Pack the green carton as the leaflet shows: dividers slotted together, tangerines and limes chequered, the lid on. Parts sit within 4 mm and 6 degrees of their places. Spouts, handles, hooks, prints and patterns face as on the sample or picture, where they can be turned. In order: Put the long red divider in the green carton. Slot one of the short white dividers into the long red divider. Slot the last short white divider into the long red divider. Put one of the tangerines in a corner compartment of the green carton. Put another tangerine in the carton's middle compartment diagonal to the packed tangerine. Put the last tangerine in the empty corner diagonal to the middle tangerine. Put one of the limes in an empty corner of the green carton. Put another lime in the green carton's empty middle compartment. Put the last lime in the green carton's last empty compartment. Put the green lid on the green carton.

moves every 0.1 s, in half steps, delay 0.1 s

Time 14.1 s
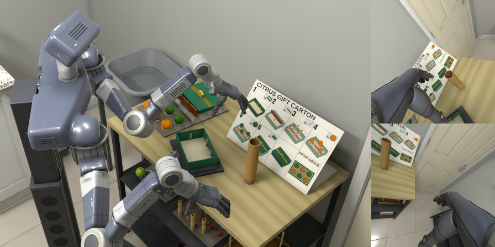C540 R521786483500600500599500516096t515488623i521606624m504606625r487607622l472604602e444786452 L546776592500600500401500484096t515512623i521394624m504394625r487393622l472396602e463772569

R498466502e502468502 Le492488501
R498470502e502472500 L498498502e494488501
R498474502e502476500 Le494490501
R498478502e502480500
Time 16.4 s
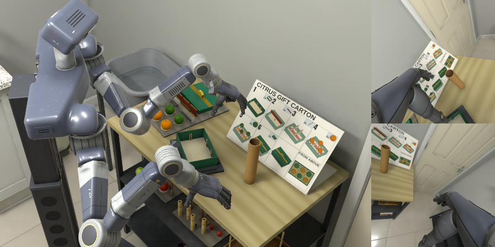C540 R521776482500600500599500516096t515488623i521606624m504606625r487607622l472604602e444776452 L545778594500600500401500483094t515508624i524401625m506398625r490460566l479461561e460769569

L469540583500492500500t500488500i500511500m500512500
L467542589500492500500t500487500i500512500m500512500e498532518
L467544591500492500500t500487500i500513500m500512500e500530520
L467544589500490500500t500488500i500512500m500512500e502530524
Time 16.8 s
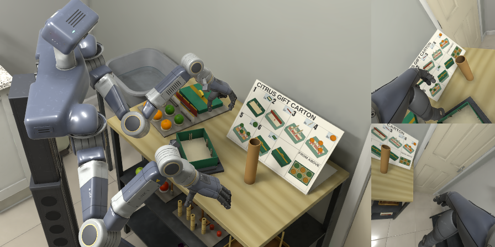C540 R521775483500600500599500516096t515488623i521606624m504606625r487607622l472604602e444776452 L538787613500600500403500478062t515492624i524418625m506414625r490460566l479461559e459776573

L467544589500490500500t500489500i500512500m500512500e503530526
L467544589500492500500t500490500i500512500m500512500e505528529
L467544589500492500500t500491500i500512500m500512500
L467544589500490500500t500491500i500505500m500512500
